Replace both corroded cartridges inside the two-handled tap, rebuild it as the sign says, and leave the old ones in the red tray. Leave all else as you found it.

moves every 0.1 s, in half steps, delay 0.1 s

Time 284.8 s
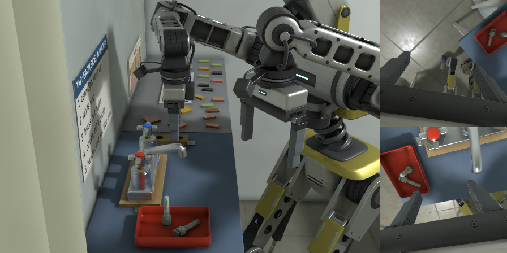C526 R490635522500600500502500600080e482584593 L534608445500600500443500582110e601578455

hold
hold
hold
hold
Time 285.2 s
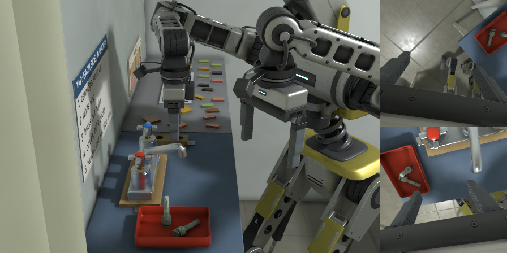C526 R489635522500600500502500600080e482584593 L534608445500600500443500582110e601578455

hold
hold
hold
hold
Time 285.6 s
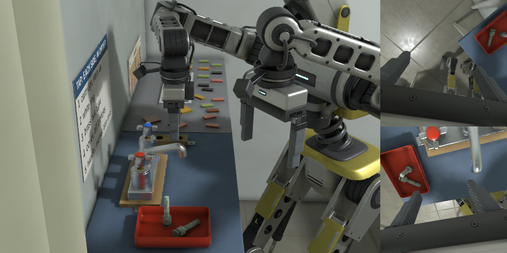C526 R489635522500600500502500600080e482584593 L534608445500600500443500582110e601578455

done
